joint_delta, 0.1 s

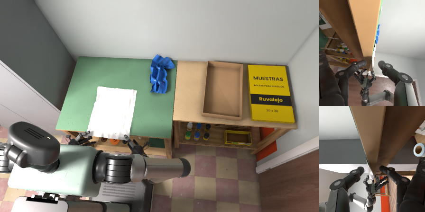R joints 18 51 -111 94 69 24 -137, 336 -131 791, 71 71 4, 6 -1 -100, 36, tips 0 -28 145, 23 103 128, 0 26 146, -23 102 130. L joints 20 55 -111 102 62 19 -137, 339 128 802, 71 -70 -5, 7 0 100, 27, tips 0 24 145, 23 -102 130, 0 -21 146, -23 -99 132. Torso joints 754. Base. Camera -51 -469 2150, 42 10 -90, 10 -99 -6

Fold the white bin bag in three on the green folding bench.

R500500500500500500500492t500505500i500499500m500496500r500502499 L500500500500500500500493t500496500i500500500m500504500r500497497 B500500500
